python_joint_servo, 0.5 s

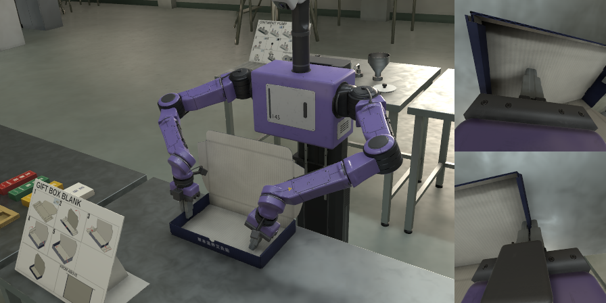R joints 75 47 88 99 -74 -97 80, 500 -202 837, 0 -4 -100, 5 -100 4, 8. L joints 82 40 73 95 -69 -58 -111, 500 83 815, 2 -38 -93, 5 -92 38, 0. Torso joints 758. Base. Camera 1508 856 1776, -69 -58 -44, -61 79 -8
right.servo_j([1.311, 0.819, 1.534, 1.721, -1.295, -1.686, 1.393])
right.gripper.move(0.008)
left.servo_j([1.438, 0.693, 1.268, 1.663, -1.207, -1.010, -1.932])
left.gripper.move(0.000)
torso.move(0.758)
base.move(0.000, 0.000, 0.000)

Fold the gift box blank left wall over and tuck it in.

right.servo_j([1.297, 0.825, 1.559, 1.718, -1.289, -1.691, 1.380])
left.servo_j([1.420, 0.677, 1.262, 1.640, -1.212, -1.003, -1.946])
torso.move(0.757)
base.move(0.000, 0.000, -0.001)
